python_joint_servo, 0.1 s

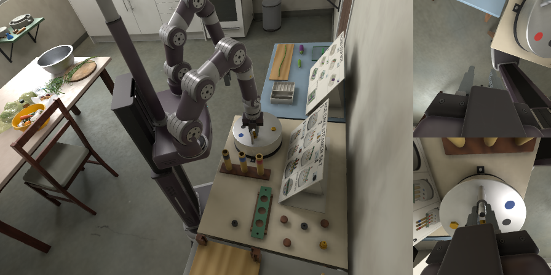R joints -30 39 24 109 1 9 137, 341 -22 132, -1 0 -100, -95 31 1, 18. L joints 27 11 29 126 1 14 -46, 291 305 228, 0 -1 -100, -31 -95 1, 36. Torso joints 829. Base. Camera 181 -862 1116, -6 67 -74, 97 -15 -21
right.servo_j([-0.531, 0.679, 0.413, 1.907, 0.024, 0.154, 2.391])
right.gripper.move(0.018)
left.servo_j([0.470, 0.197, 0.511, 2.194, 0.015, 0.243, -0.805])
left.gripper.move(0.036)
torso.move(0.829)
base.move(0.000, 0.000, 0.000)

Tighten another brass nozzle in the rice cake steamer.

right.servo_j([-0.531, 0.683, 0.412, 1.900, -0.004, 0.154, 2.679])
right.gripper.move(0.000)
left.servo_j([0.468, 0.198, 0.510, 2.193, 0.014, 0.244, -0.802])
